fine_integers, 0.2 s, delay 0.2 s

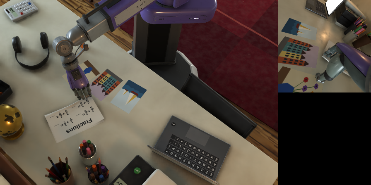R 411 -391 44, -16 2 -99, 89 43 -13, 70, tips 15 5 122, 21 90 123, 4 90 123, -12 90 119, -28 91 104. Camera 1167 -240 1264, -51 6 -86, 6 100 3
41112,-39058,4417,-16067,-25284,1026,7036,1474,484,12200,2075,9003,12259,401,9035,12270,-1224,9036,11916,-2799,9106,10354

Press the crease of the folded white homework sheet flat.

40972,-38840,1534,-16034,-25250,987,7075,1459,413,12276,2067,8934,12297,415,8984,12312,-1221,9037,11913,-2791,9102,10347
